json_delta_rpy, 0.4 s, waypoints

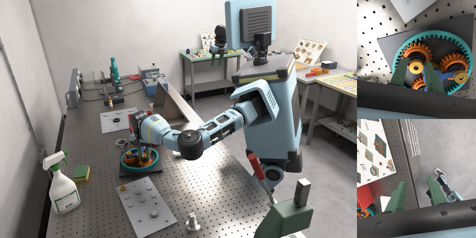R 367 -250 365, 19 -1 -98, -69 -72 -12, 41. L 487 456 78, 0 0 -100, 99 14 0, 33. Base. Camera -192 1319 833, 43 -78 -46, -89 -46 -5

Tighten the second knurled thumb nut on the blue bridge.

{"right": {"position": {"x": -0.1, "y": 0.1, "z": 0.0}}, "left": {"position": {"x": -0.4, "y": 0.2, "z": -0.2}, "rotation": {"roll": 0.0, "pitch": 0.1, "yaw": 50.6}}, "base": {"forward": 0.0, "left": -0.2, "turn_left": 0.0}}
